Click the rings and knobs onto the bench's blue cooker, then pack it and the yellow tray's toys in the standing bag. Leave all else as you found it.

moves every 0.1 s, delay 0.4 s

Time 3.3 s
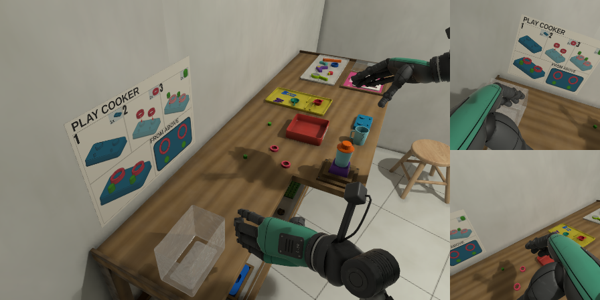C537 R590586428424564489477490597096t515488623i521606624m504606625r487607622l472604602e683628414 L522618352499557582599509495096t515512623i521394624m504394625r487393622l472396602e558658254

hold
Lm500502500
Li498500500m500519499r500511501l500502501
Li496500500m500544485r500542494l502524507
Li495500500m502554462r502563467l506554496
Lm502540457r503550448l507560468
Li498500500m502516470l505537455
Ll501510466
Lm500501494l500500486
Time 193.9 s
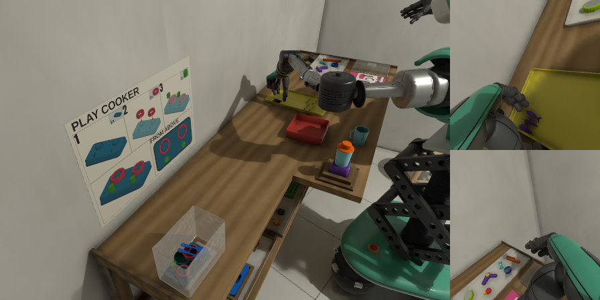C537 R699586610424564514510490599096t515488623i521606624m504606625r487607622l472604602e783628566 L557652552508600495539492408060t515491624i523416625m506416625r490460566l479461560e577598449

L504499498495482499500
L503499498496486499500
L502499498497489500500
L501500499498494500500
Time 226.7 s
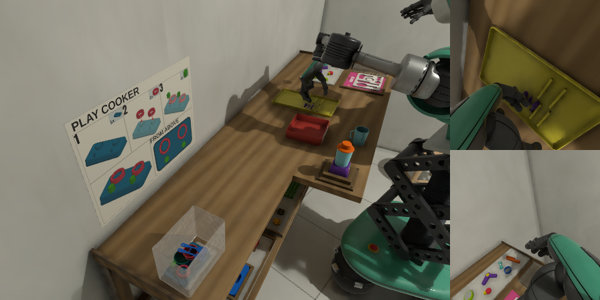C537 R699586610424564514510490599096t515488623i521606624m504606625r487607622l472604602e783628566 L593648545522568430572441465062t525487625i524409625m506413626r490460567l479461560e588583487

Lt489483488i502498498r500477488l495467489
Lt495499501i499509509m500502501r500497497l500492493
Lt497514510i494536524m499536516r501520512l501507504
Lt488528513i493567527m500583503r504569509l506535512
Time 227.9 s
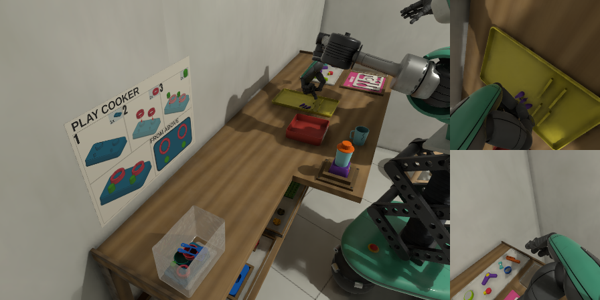C537 R699586610424564514510490599096t515488623i521606624m504606625r487607622l472604602e783628566 L593648545522568430573441465000t528450585i516447626m506456581r490460572l475462570e588583487

L493500499512499507500i500501500
L492500499515499508500l500499500
L492501498516500508500
L492501498516500508500e492494476
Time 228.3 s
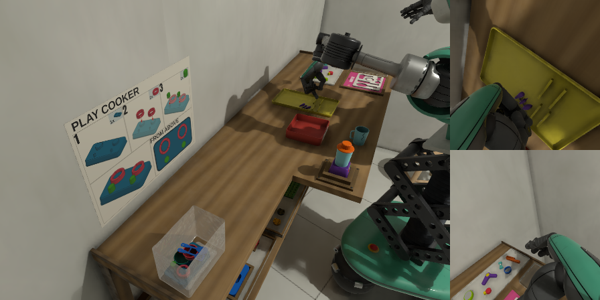C537 R699586610424564514510490599096t515488623i521606624m504606625r487607622l472604602e783628566 L593649545521571433574444463000t522456581i517451625m506457575r490460566l478462560e587582485

L492502498515499508500
L492502499515499508500
L492502499516499509500
L493502498516499509500
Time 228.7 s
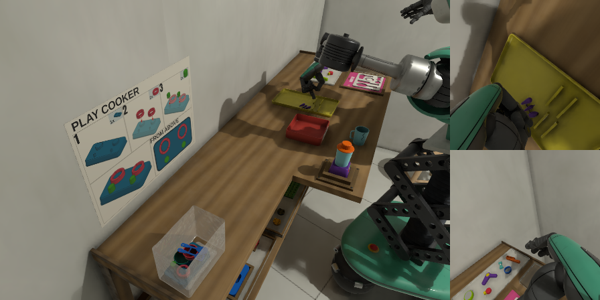C537 R699586610424564514510490599096t515488623i521606624m504606625r487607622l472604602e783628566 L590649545513584448579459454000t522456581i517453624m506457575r490460566l478461560e584581477

L494503498516500508500
L494504498515500508500
L494505498514499510500e497503485
L494505499513499512500e499502493
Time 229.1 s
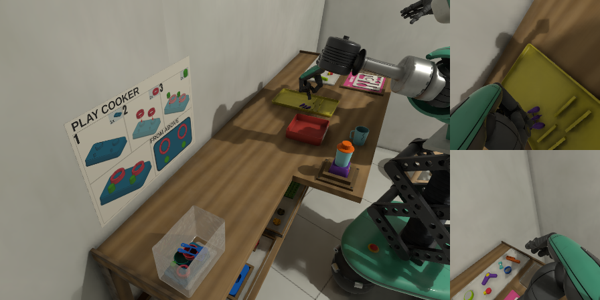C537 R699586610424564514510490599096t515488623i521606624m504606625r487607622l472604602e783628566 L586651545502595469583481448000t522456581i517453624m506457574r490460566l478461560e581580467

L494505500512499513500
L495506499512499513500
L495507499512499512500
L495507499512499512500
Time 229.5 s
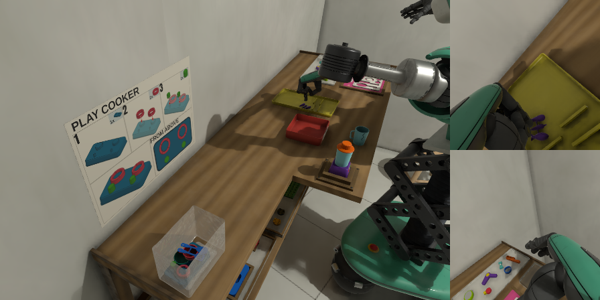C537 R699586609424564514510490599096t515488623i521606624m504606625r487607622l472604602e783628566 L582653545490599491584504446000t522456581i517453624m506457574r490460566l478461560e579582459

L496507499512499512500
L497506500511499511500
L498505500509499509500
L498504500507500507500
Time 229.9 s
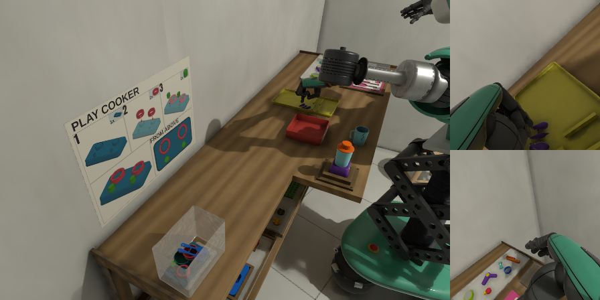C537 R699586610424564514510490599096t515488623i521606624m504606625r487607622l472604602e783628566 L579655546471595509582529450000t522456581i517453624m506457574r490460566l478461560e578585458

L499502500504500504500
hold
hold
hold
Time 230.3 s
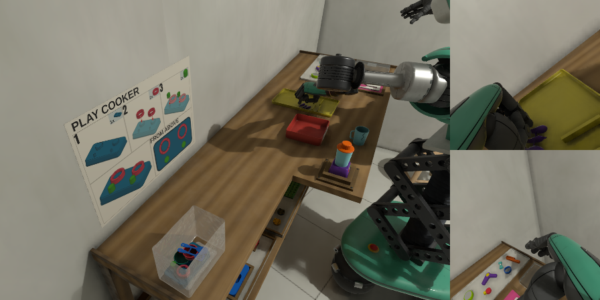C537 R699586610424564514510490599096t515488623i521606624m504606625r487607622l472604602e783628566 L577657546457587523576549458000t522456581i517453624m506457574r490460566l478461560e578590459

L500501500
L499502500
L499503499
L500504499
L500504499
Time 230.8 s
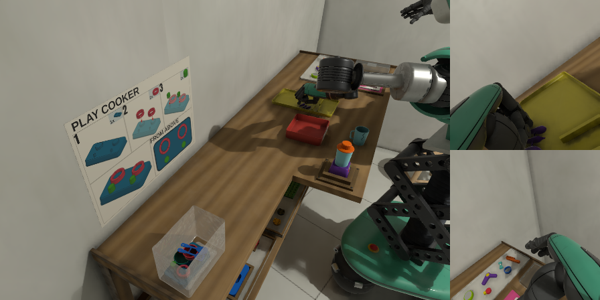C537 R699586610424564514510490599096t515488623i521606624m504606625r487607622l472604602e783628566 L577658547454585526574553459000t522456581i517453624m506457574r490460566l478461560e578592460

L500505500
L500500500
hold
hold
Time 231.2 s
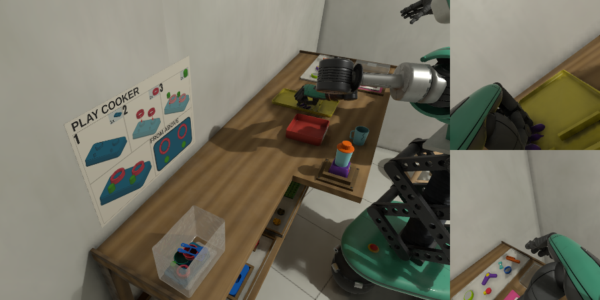C537 R699586610424564514510490599096t515488623i521606624m504606625r487607622l472604602e783628566 L577659547454585526574553459000t522456581i517453624m506457574r490460566l478461560e578592460

L500500500
hold
Li500499500
hold
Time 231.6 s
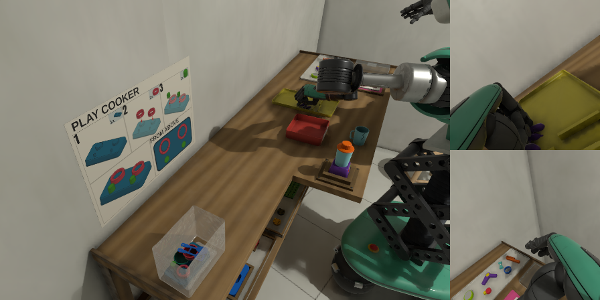C537 R699586610424564514510490599096t515488623i521606624m504606625r487607622l472604602e783628566 L577659547454585526574553459000t522456581i517453624m506457574r490460566l478461560e578592460

L501499499i500498501
L503499498499500501500
L504499497i499497501
L505499496i499499500
L504499495
L504500495i500501500
L503500495
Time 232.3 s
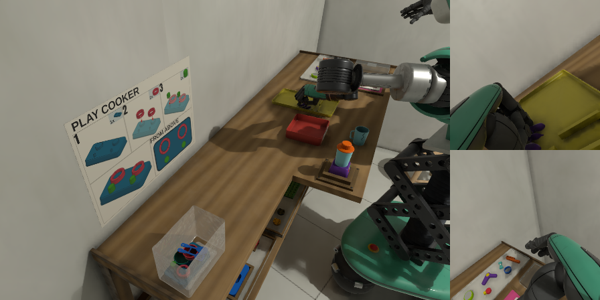C537 R699586610424564514510490599096t515488623i521606624m504606625r487607622l472604602e783628566 L577659546453585525574553459000t522456581i517452625m506457574r490460566l478461560e578592460

L503500495
L502499496
L502499497
L501500498
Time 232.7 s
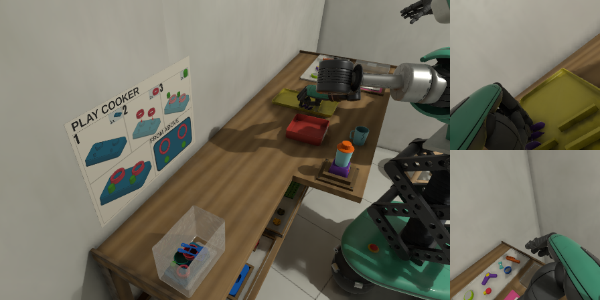C537 R699586610424564514510490599096t515488623i521606624m504606625r487607622l472604602e783628566 L579659544453585525574553459000t522456581i517451625m506457574r490460566l478461560e578593459

L500500499
L498500502
L496500505
L498500508
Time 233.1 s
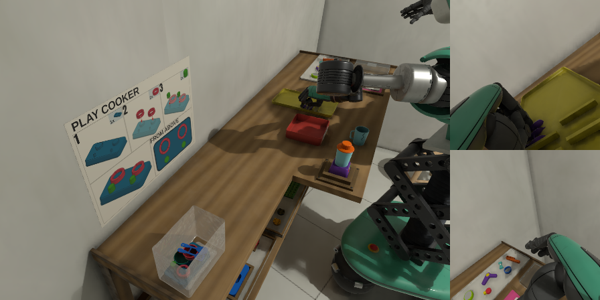C537 R699586610424564514510490599096t515488623i521606624m504606625r487607622l472604602e783628566 L580659542453585525574553459000t522456581i517452625m506457574r490460566l478461560e577593458

L500499509
L503500510e502498513
L505501509
L503500506
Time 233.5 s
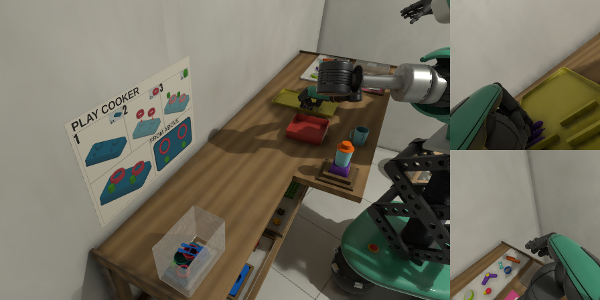C537 R699586610424564514510490599096t515488623i521606624m504606625r487607622l472604602e783628566 L579659543453585525574553459000t522456581i517452625m506457574r490460566l478461560e577593458

hold
hold
L501500500
Li500501500
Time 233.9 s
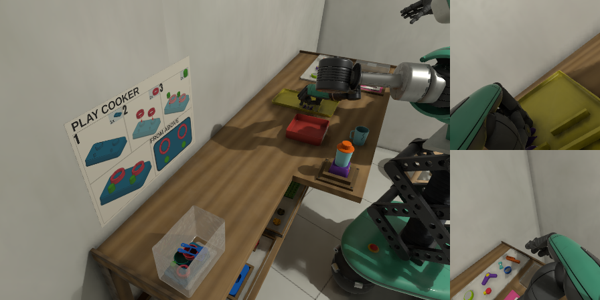C537 R699586610424564514510490599096t515488623i521606624m504606625r487607622l472604602e783628566 L580659548453585525574553459000t522456581i517452625m506457574r490460566l478461560e578593463

L502499498501500500500
L503499497
L503500497502500502500
L503500497503500503500i500499500
L502501498
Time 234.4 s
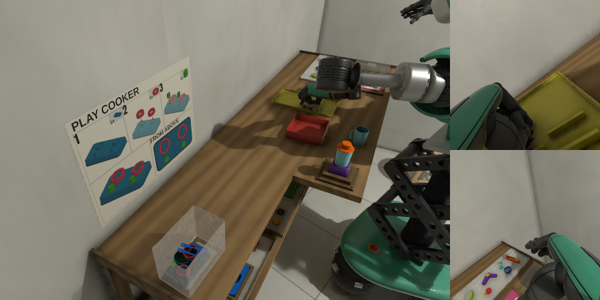C537 R699586610424564514510490599096t515488623i521606624m504606625r487607622l472604602e783628566 L580659548453585525574553459000t522456581i517452625m506457574r490460566l478461560e578593464

L502501499500500501500i500498501
L502501499499500499500
L501500499498500496500
L500499500495500492500
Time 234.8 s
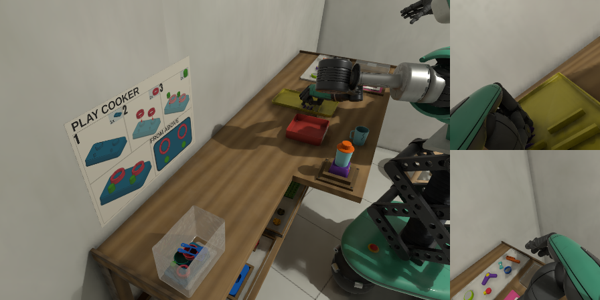C537 R699586610424564514510490599096t515488623i521606624m504606625r487607622l472604602e783628566 L582659547451583528573556461000t522456581i518454624m506457574r490460566l478461560e578594463

L499498500493500489500
L499498500493500488500e499490491
L499498500494500488500i499501500
L499498500493500488500
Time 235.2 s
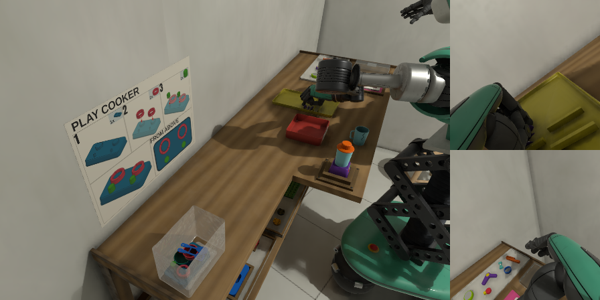C537 R699586610424564514510490599096t515488623i521606624m504606625r487607622l472604602e783628566 L582659546453584527574554460000t522456581i517451625m506457574r490460566l478461560e578594463

L500498500492500488500
L500499500491500489500
L500499500491500489500i500502499
L500497501490499489500
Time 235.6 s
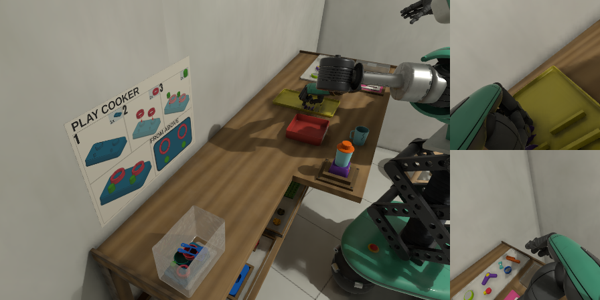C537 R699586610424564514510490599096t515488623i521606624m504606625r487607622l472604602e783628566 L583659546468593518582537455000t522456581i517451625m506457574r490460566l478461560e578591459

L500495501489499489500i500501500e502490507
L501493501489499490500i500501500
L501492501488499490500
L501493500488499490500i500501500
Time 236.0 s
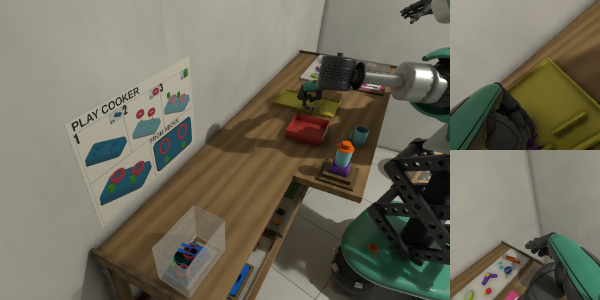C537 R699586610424564514510490599096t515488623i521606624m504606625r487607622l472604602e783628566 L583658546486599504587514452000t522456581i517451625m506457574r490460566l478461560e578588458

L501493500489498489500
L500494500490498487500
L500495500491498486500
L500497499492498485500
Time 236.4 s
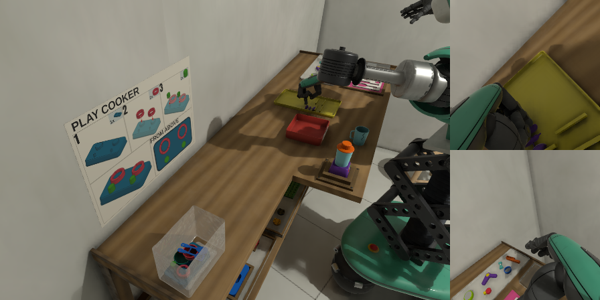C537 R699586610424564514510490599096t515488623i521606624m504606625r487607622l472604602e783628566 L584656546501599486588492453000t522456581i517452624m506457574r490460566l478461560e579585462

L499498498492497484500
L498498498492497484500
L499499498493498484500e501503508
L500500498494499484500
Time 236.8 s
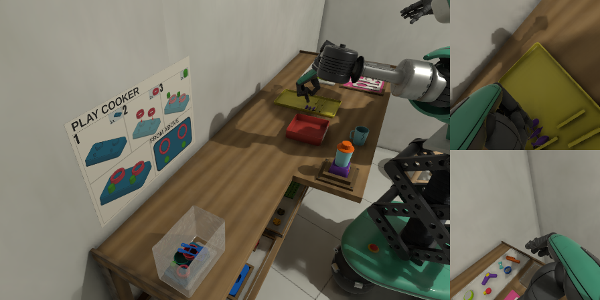C537 R699586610424564514510490599096t515488623i521606624m504606625r487607622l472604602e783628566 L585653545521594472585469459000t522456581i517453624m506457574r490460566l478461560e579585465

L500500497495500485500
L501499497496501486500
L503500497497502488500
L504500497499502491500
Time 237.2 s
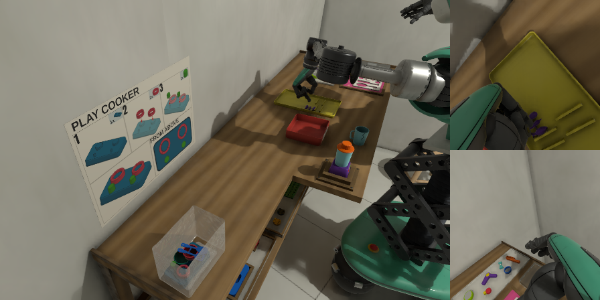C537 R699586610424564514510490599096t515488623i521606624m504606625r487607622l472604602e783628566 L586653544544582464576445466000t522456581i517453624m506457574r490460566l478461560e580587468

L505500497499502493500
L505500497500503496500
L506500497501503500500
L505501497502502502500
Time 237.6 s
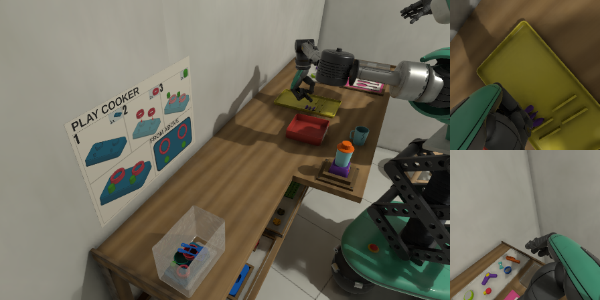C537 R699586610424564514510490599096t515488623i521606624m504606625r487607622l472604602e783628567 L587652543558570458563429468000t522456581i517453624m506457574r490460566l478461560e580590470

L505501497502501503500
L505500497503501505500
L506499497504502506500
L506499496504501506500
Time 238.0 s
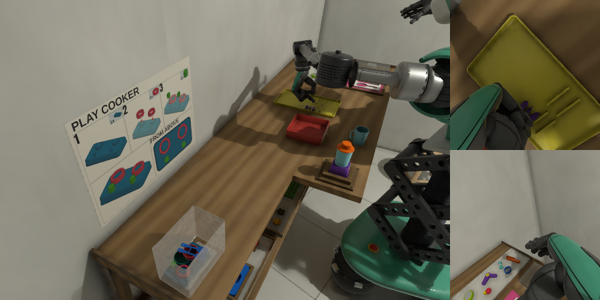C537 R699586610424564514510490599096t515488623i521606624m504606625r487607622l472604602e783628566 L590652541559568456559427466000t522456581i517453624m506457574r490460566l478461560e579591468

L505499497504500505500
L503499498502500503500
hold
hold
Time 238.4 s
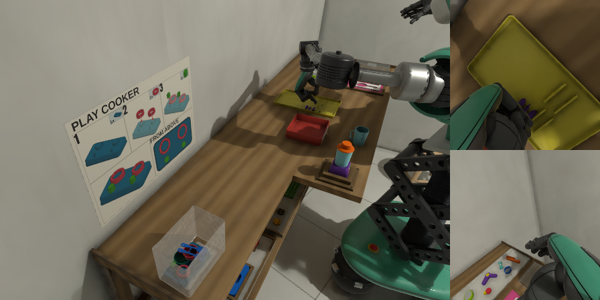C537 R699586610424564514510490599096t515488623i521606624m504606625r487607622l472604602e783628566 L591653540553573458563432461000t522456581i517453624m506457574r490460566l478461560e579590466

hold
Ri499500500m500495500r500499500
Ri497500500m500471496r500482501l500495503
Ri496500500m501447477r501452490l503467506
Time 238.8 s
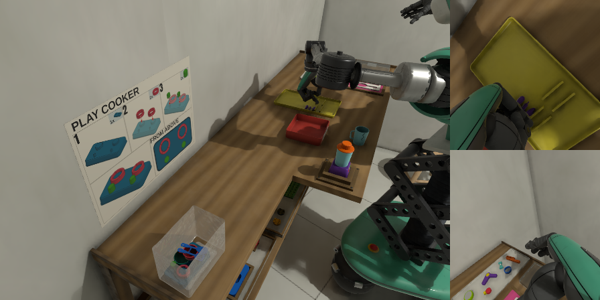C537 R699586610424564514510490599096t515488623i521606624m504606625r487607622l472604602e783628566 L593653539550577461566437459000t522456581i517453624m506457574r490460566l478461560e578589463

Ri495500500m502448460r502438461l507440489
Rm502470456r502458450l507444460
Rr501484463l502472455
Rm500499490r501498482l500497472
Rm500500497
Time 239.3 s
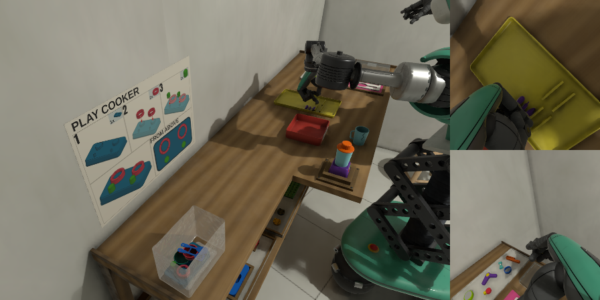C537 R699586610424564514510490599080t515488623i518605624m505562611r488569617l474581609e783628566 L593653539550577460566437459000t522456581i517453624m506457574r490460566l478461560e578589463

Rt500501501i500494502r500500495l501500496
Rt500507502i500487502 L498492500e501492499
Rt500512501i500484498 L495482500e501490498
Rt500514501i500489495 L491475500502501502500
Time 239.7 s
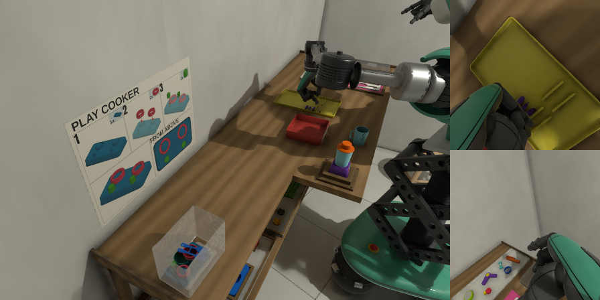C537 R699586610424564514510490599072t515488623i515605624m506544576r490540571l478539564e783628567 L593653539550577460566437459000t522456581i517453624m506457574r490460566l478461560e578589463

Ri500491488 L487474500504502503500
Ri501489485 L487478501509503506500
Rt500501497i501489488 L490486500513504509500
Rt500505492i501490494 L491490499515505510500
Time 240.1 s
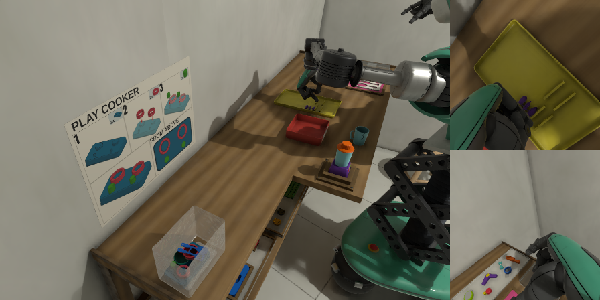C537 R699586610424564514510490599059t515494624i515592625m506544574r490540566l479539560e783628566 L591649540550577461566437459000t522456581i517453624m506457574r490460566l478461560e579587463

Rt500511484i501491499 L490490499515505510500
Rt501510484i501495500 L488490499515505510500
Rt501510489i501495500 L487491500515505510500
Rt501509496 L487491500515505510500e502502472
